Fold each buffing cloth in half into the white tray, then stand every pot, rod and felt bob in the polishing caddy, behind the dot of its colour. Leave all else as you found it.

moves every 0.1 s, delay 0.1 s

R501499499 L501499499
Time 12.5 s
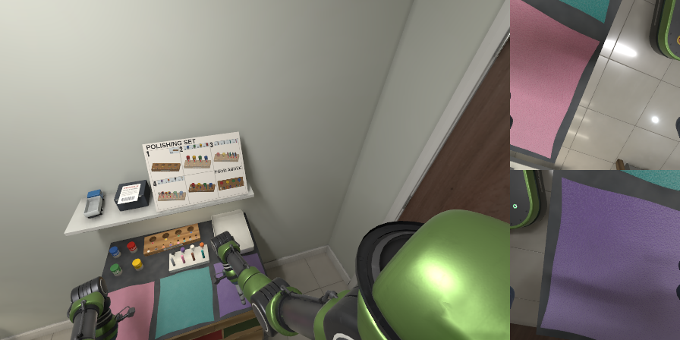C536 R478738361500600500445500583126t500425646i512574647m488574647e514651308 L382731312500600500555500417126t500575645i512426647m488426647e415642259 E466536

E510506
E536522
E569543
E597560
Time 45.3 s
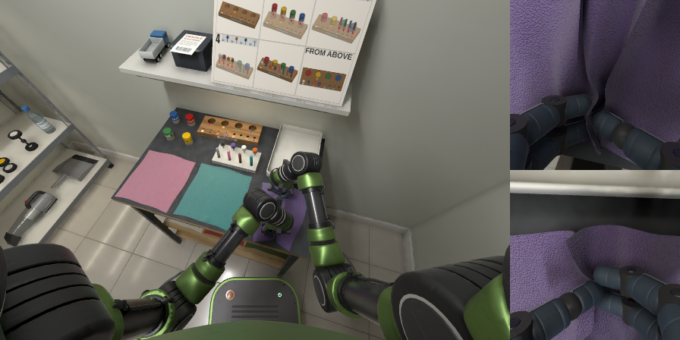C557 R525693347506600499598494484000t500498640i512508644m488508644e552656261 L517693308494600501599506484000t500506642i512489645m488490645e447657248 E500557

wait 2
R500501499t500514492m500485493
R500500499
R500499499
R501497499500500501500
R501495499t500504497i500495497m500494497
R501493499t500484503i500513501m500512501 Li500516493
R500494499501500501500t500471505i500522502m500522502
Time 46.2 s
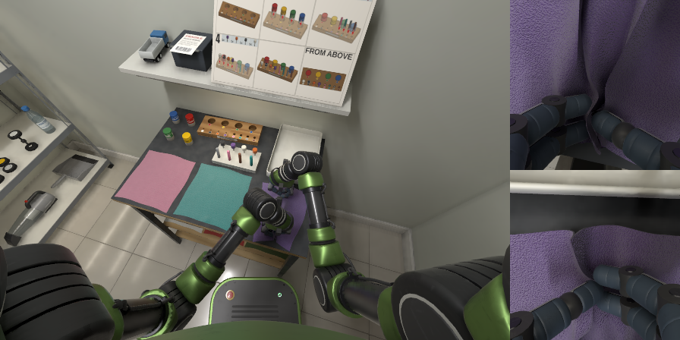C557 R525692346505600499599495484000t500497640i512508644m488508644e553656261 L517693308494600501599506484000t500506642i512489645m488490645e447657248 E500557

R500494499t500469505i500525503m500526503
Rt500480502m500517501
R501497499500500501500t500492500
Ri500503500m500503500
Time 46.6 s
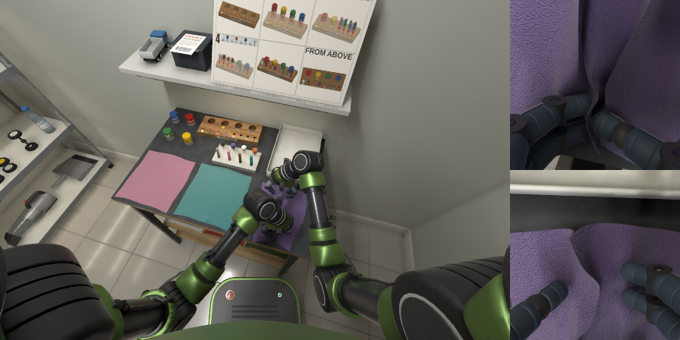C557 R525691346504600500599496484049t500466645i512532647m488532647e553656261 L517693308494600501599506484000t500506642i512489645m488490645e447657248 E500557

R502499499500501501500
hold
R502499498500502501500
hold
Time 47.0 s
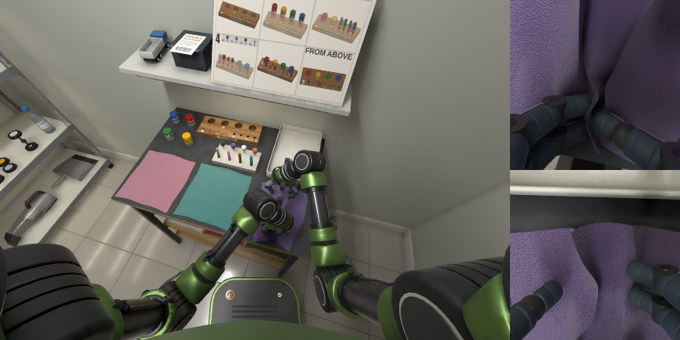C557 R526690346503600500598497483051t500465645i512533647m488534647e553656260 L517693308494600501599506484000t500506642i512489645m488490645e447657248 E500557

R502499499
R501499499500501500500
R501499499
R501500499501501501500
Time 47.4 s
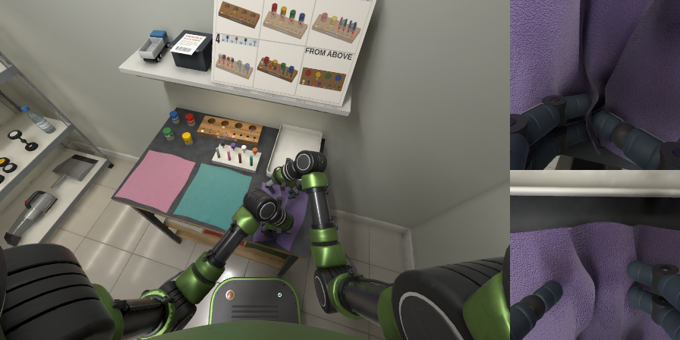C557 R526690346503600499598497481051t500465645i512533647m488534647e553656260 L517693308494600501599506484000t500506642i512489645m488490645e447657248 E500557

R501500499501501501500
hold
hold
hold
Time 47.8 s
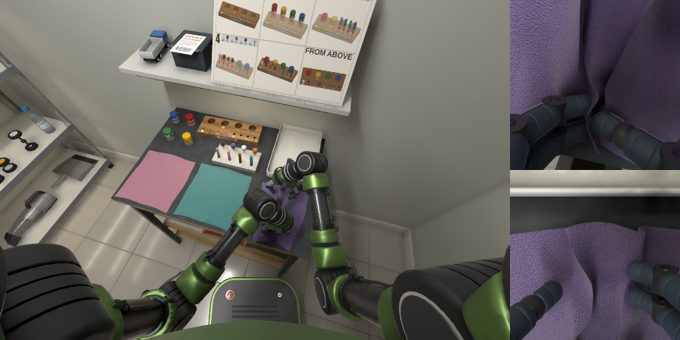C557 R527690346502600500598498480051t500465645i512534647m488534647e553656259 L517693308494600501599506484000t500506642i512489645m488490645e447657248 E500557

hold
R500499499t500494500i500506500m500506500
R502499499t500490500i500510500m500510500
R504499498500501500500 L500501499500501499500
R505500498
R505500497 L499501499500500498500
